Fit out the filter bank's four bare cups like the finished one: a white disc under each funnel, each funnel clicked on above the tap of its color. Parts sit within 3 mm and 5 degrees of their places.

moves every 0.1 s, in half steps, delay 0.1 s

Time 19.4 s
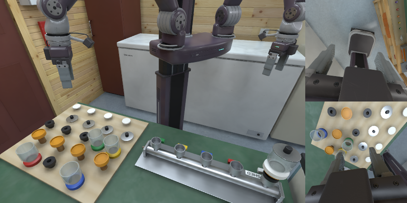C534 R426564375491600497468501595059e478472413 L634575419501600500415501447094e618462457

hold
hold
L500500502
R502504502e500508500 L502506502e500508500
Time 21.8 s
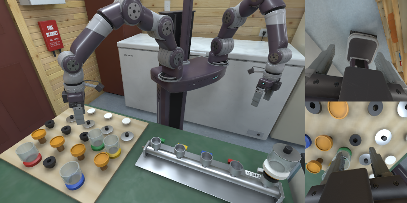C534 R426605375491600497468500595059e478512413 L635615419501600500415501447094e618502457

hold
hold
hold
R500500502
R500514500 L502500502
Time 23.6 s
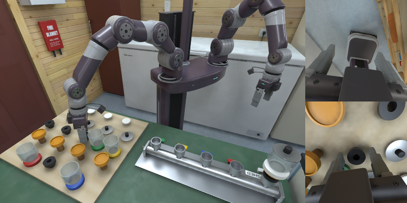C534 R423629373491600497468501595059e470526408 L635616419501600500415501447094e618502457

R500500500500500500460
R500498502500500500460
R502498504500500500490
R502498502500500500490
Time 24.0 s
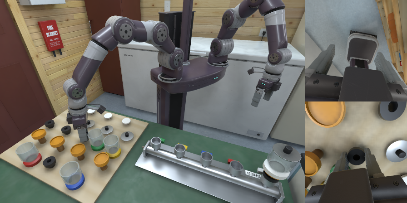C534 R423629373491600497468500595039e470527408 L635616419501600500415501447094e618502457

R502498502500500500490
hold
R500498502
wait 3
R502482502
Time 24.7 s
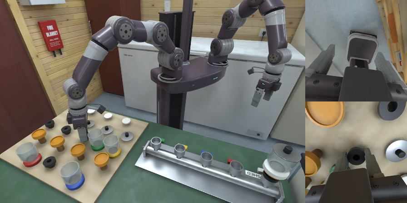C534 R423629373491600497468500595039e470527408 L635616419501600500415501447094e618502457

R502460502
R504426500500496500500
R508402501500492500500
R520394498500486498500
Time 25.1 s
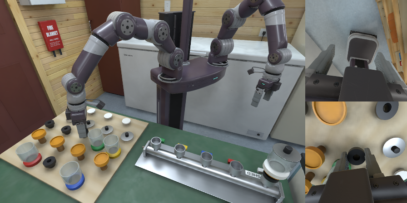C534 R424621373491600497467500594039e472522409 L634616419501600500415501447094e618502457

R537404493500482498500
R565432486500474498500
R594462476500466498500
R617484470502460500500
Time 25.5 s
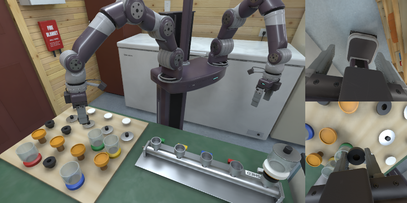C534 R431602372492600495454501589039e482510413 L635616419501600500415501447094e618502457

R631496465502456500500
R636498462500454498500
R636498462498452496500
R636498462500452496500
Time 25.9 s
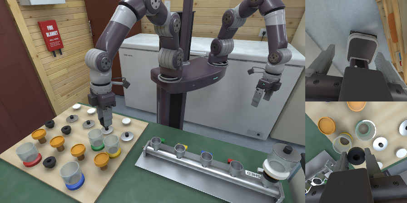C534 R457600364492599494429499571039e496504413 L635616419501600500415501447094e618502457

R636496462500452498500
R638494462500452498500
R638496462498454498500
R638500464498454496500
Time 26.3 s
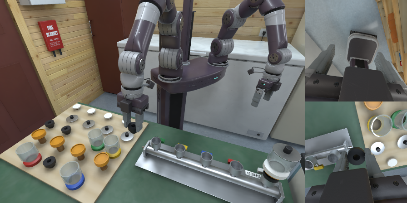C534 R485600355495600492409499542039e508501411 L635616419501600500415501447094e618502457

R635504466500452496500
R623510467500456498500
R607514473500462498500
R578512483498474498500
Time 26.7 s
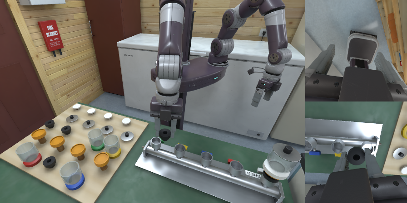C534 R513601347498600491401499511039e518502407 L635616419501600500415501447094e618502457

R547508492498484498500
R520502498
R506500501
hold
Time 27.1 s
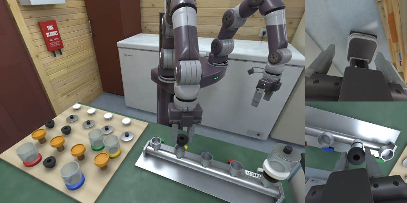C534 R524603344500600491400500497039e523504404 L635616419501600500415501447094e618502457

hold
R496508500
R494518499
R496522500
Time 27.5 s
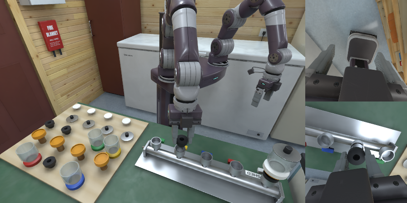C534 R524605343500600491400500497039e522504404 L635616419501600500415501447094e618502457

R498520500
R500520502
R500520502
R500516502
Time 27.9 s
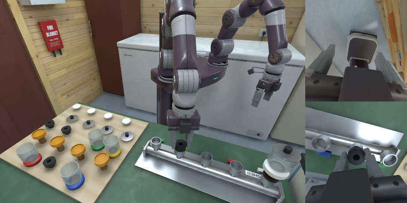C534 R523610343500600491400500497039e522507400 L635616419501600500415501447094e618502457

R500510502
hold
hold
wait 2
R500500502500500500513
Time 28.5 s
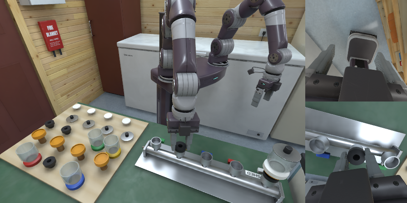C534 R523612343500600491400500497039e522508400 L635616419501600500415501447094e618502457

hold
hold
hold
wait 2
R500484502
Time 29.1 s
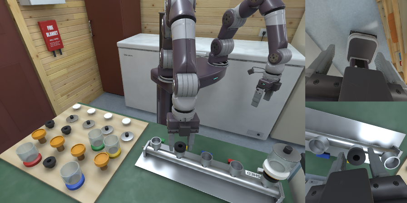C534 R523612343500600491400500497052e522508400 L635616419501600500415501447094e618502457

R498468504
R481452510500504500500
R458446516500512500507
R423454527498520500500
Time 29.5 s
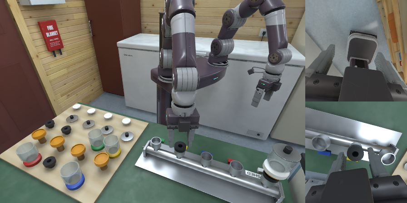C534 R520605344500600491400500500052e520504405 L635616419501600500415501447094e618502457

R394466539498528500500
R378480546498532500500
R373490547498532502500
R373500547500532502500
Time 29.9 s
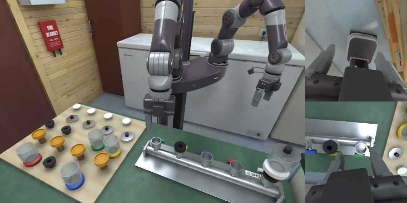C534 R498599352499599489402501520059e511500413 L635616419501600500415501447094e618502457

R373504547500534502500
R371508547500534504500
R371510547498534504500
R371516547498534504500
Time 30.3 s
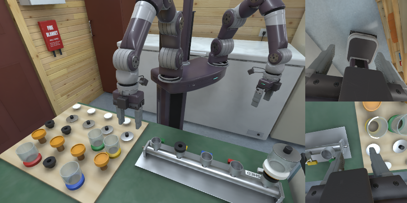C534 R472600361496599488409501542059e501501415 L635616419501600500415501447094e618502457

R372520545500534504500
R372526543500534504500
R374530541500532504500
R374534539497532506500
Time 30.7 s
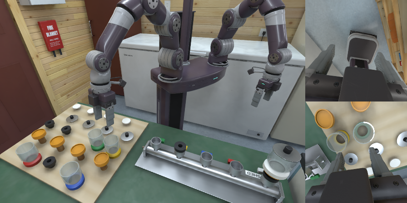C534 R448604369493599488421501561059e491505415 L635616419501600500415501447094e618502457

R374536539497532506500
R374538539500532504500
R376540537500532504500
R385538534499530506500
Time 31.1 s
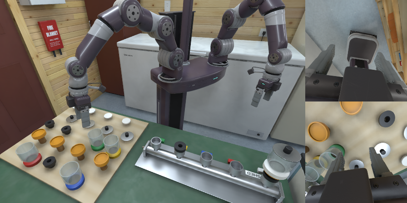C534 R419613378489599490439501579059e471518415 L635616419501600500415501447094e618502457

R399534529497528506500
R430524522498520504500
R457514514500512504500
R479504508
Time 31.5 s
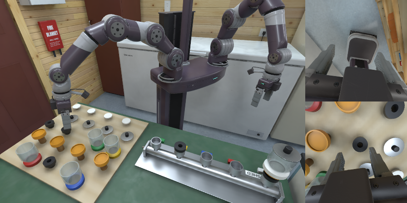C534 R400619384486599491453501588059e461528416 L634615419501600500415501447094e618502457

hold
hold
hold
R500508500
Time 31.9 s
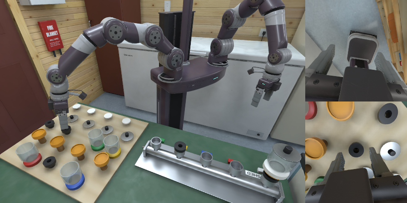C534 R399620384485598492454500589059e461529416 L635616419501600500415501447094e618502457

R498516498
R498524498
R498526498
R498526500
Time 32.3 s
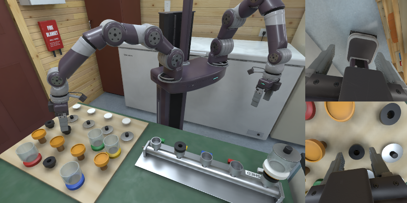C534 R398623384485598492454500589059e460531416 L634616419501600500415501447094e618502457

R498520500
R498512502
R500504502
R500500502
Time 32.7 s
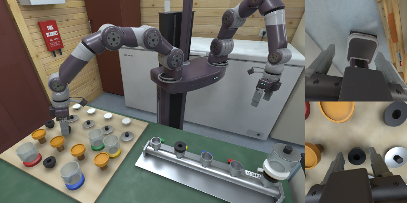C534 R397628384485598492454500589059e459534415 L635616419501600500415501447094e618502457

hold
R502498500500500500460
R502498500500500500460
R502498500500500500460
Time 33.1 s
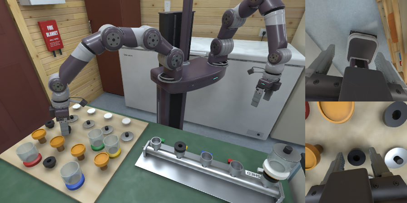C534 R397628384485598492454500589048e459535415 L635616419501600500415501447094e618502457

R500498502500500500490
R502498502500500500490
R502498502500500500490
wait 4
R502484502
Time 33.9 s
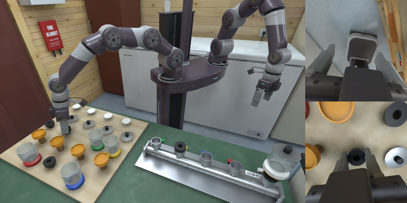C534 R397628384485599492454500589039e458535415 L635616419501600500415501447094e618502457

R508464499
R531438493500492500500
R560424485500484500500
R591424474500478500500
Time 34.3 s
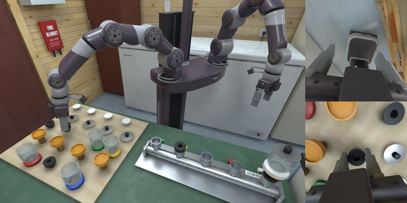C534 R400622383484598492452500588039e461529415 L634615419501600500415501447094e618502457

R611434467500472498500
R624448463500468498500
R630460463500468496500
R634468463500466496500
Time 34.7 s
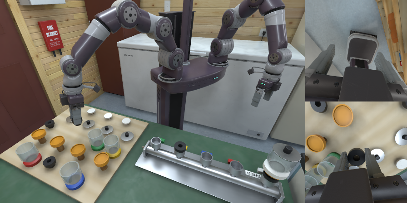C534 R421608376485598489437500577039e477513416 L635616419501600500415501447094e618502457

R634474463500466498500
R636482462500466498500
R636488462500466498500
R636492462500466498500
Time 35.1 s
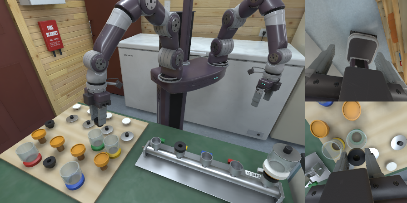C534 R449603367488598486420499560039e493504416 L635616419501600500415501447094e618502457

R636496462500466496500
R636498462500466496500
R634500463500466498500
R625500467500470498500
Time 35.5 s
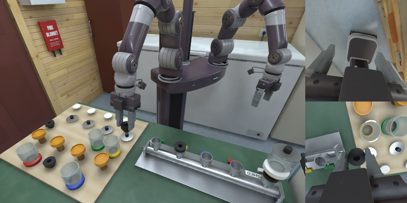C534 R477602359492598485408499539039e505501415 L635616419501600500415501447094e618502457

R609500469500474498500
R578498479498480496500
R547498488498486496500
R522498496
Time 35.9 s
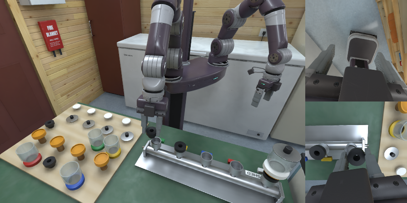C534 R501603352496599484402500520039e514501412 L635616419501600500415501447094e618502457

hold
R502498502500500500500
hold
hold
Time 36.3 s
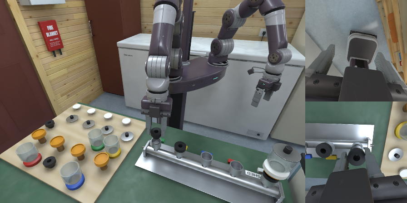C534 R502603351497599484402500519039e514501412 L635616419501600500415501447094e618502457

R500506502
R500516502
R500522502
R500522502
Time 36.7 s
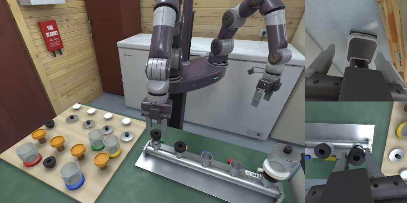C534 R502606351497599484402500519039e514502410 L635616419501600500415501447094e618502457

R500520502
R500518502
R500516504
R500512502
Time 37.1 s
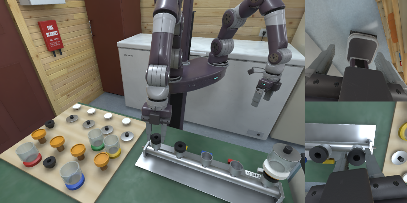C534 R502610351497599484402500519039e513504408 L635616419501600500415501447094e618502457

hold
hold
R500500504500500500513
hold
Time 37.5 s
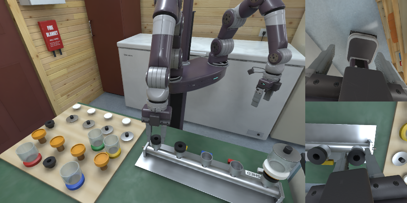C534 R502612351497599484402500519053e513504407 L635616419501600500415501447094e618502457

hold
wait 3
R500482502
R498466504
R479456508498506500500
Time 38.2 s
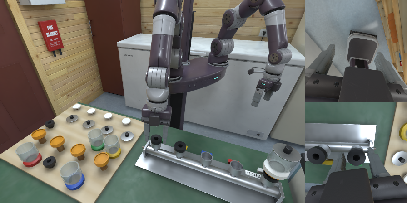C534 R502610351497599484402500519052e514503409 L635616419501600500415501447094e618502457

R452454516498512500507
R417462527498520502500
R390476537496526502500
R374490541496528502500
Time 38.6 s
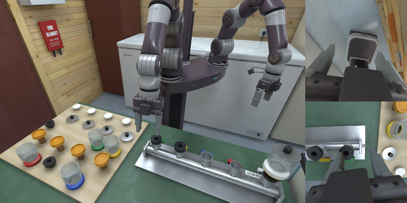C534 R492602354495598482404500527059e511500414 L635616419501600500415501447094e618502457

R370498541496530504500
R368506543495530506500
R370512545495532506500
R370516545495532506500
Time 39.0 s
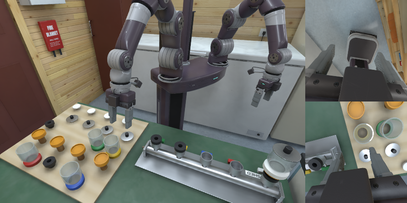C534 R462602364490597480413501549059e498501418 L635616419501600500415501447094e618502457

R370520545495530506500
R370522545497530506500
R371524547497530506500
R371526547497530506500
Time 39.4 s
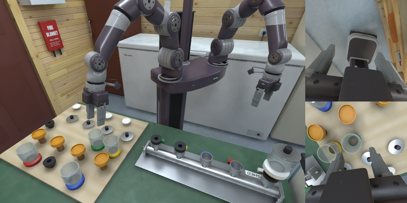C534 R435606373484597480426501567059e484507418 L635616419501600500415501447094e618502457

R371526547497532506500
R371526547497532508500
R373526547497530508500
R373528547497530508500
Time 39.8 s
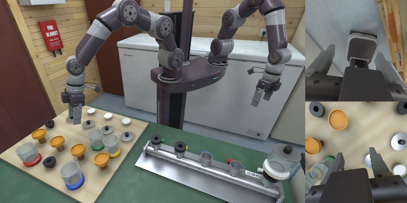C534 R408612383477596483442501582059e469518420 L635616419501600500415501447094e618502457

R373526547497530508500
R382524544497528508500
R396520537497526506500
R423514527497518506500
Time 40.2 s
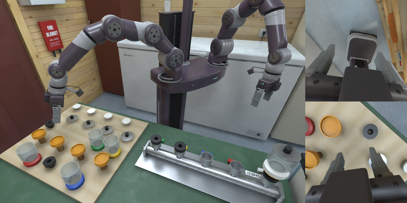C534 R383617392471595486460501592059e456533422 L634615419501600500415501447094e618502457

R452510518499512506500
R479504510
hold
hold
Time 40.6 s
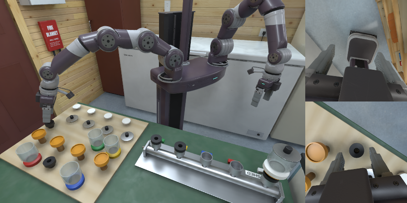C534 R374619395468594488467501594059e453537423 L634615420501600500415501447094e618502457

hold
hold
hold
R500498498
hold
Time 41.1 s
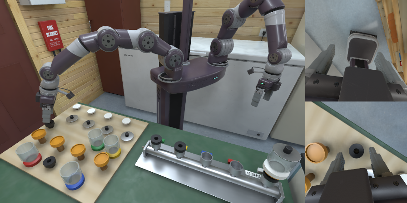C534 R374619395467594488467500594059e453538423 L634616419501600500415501447094e618502457

hold
hold
R500506500
R498516500
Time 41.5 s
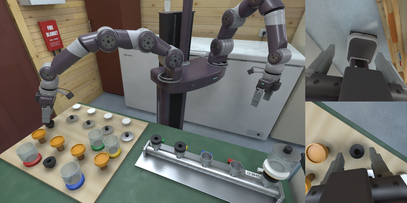C534 R373620395467594488467500594059e452538423 L635616419501600500415501447094e618502457

R494526499
R492526497
R492524497
R494518497
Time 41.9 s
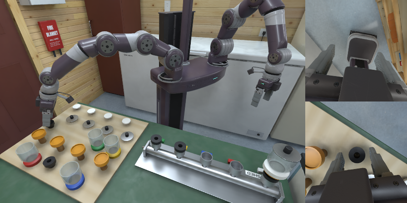C534 R372626394468594488467500594059e450544422 L634615419501600500415501447094e618502457

R496512500
R498506500
hold
hold
